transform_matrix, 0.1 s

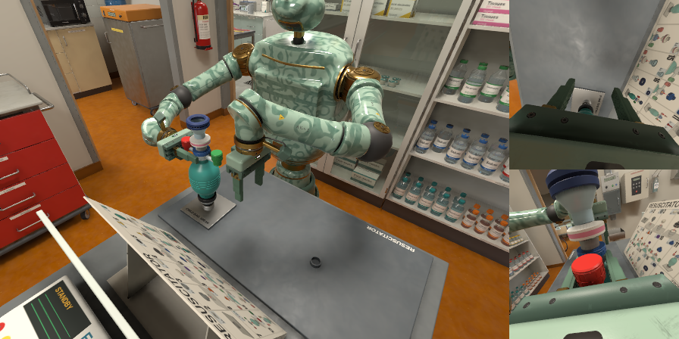R 559 5 223, -4 100 0, 100 4 0, 38. L 550 174 193, 0 0 -100, 100 1 0, 69. Base. Camera 925 489 625, -62 -49 -61, -63 77 2
right matrix: -0.002 0.999 -0.041 0.559 0.005 0.041 0.999 0.005 1.000 0.002 -0.005 0.223; gripper: 0.038
left matrix: -0.012 1.000 0.003 0.550 1.000 0.012 0.003 0.174 0.003 0.003 -1.000 0.193; gripper: 0.069
base: 0.000 0.000 0.000

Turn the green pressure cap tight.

right matrix: -0.002 0.999 -0.042 0.559 0.003 0.042 0.999 0.005 1.000 0.002 -0.003 0.230; gripper: 0.029
